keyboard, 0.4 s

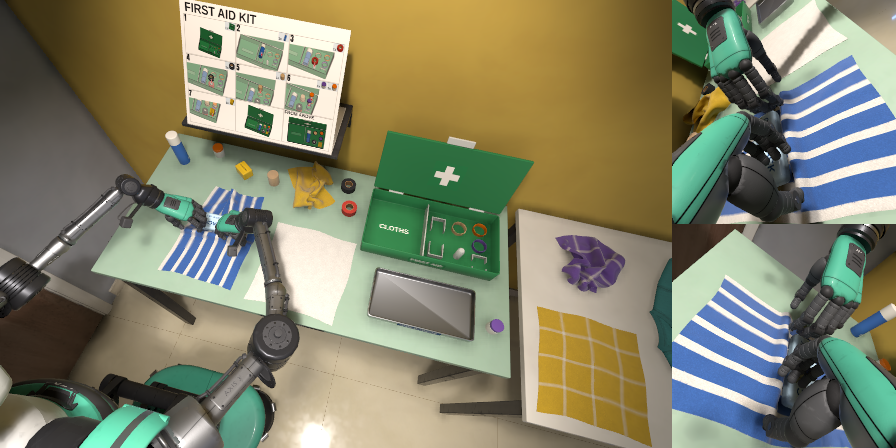R -273 960 467, -3 100 1, -92 -3 40, 47, tips 15 16 124, 21 78 125, 4 77 126, -12 78 122, -28 81 109. L -415 959 507, 2 100 0, -100 2 7, 42, tips 15 -19 124, 21 -75 126, 4 -76 125, -13 -76 122, -27 -78 109. Base. Camera 1019, 5 87 48, 100 -5 0

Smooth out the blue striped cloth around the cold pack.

R> a9 f2 s24 e4 L> a15 f2 s22 q5 x1
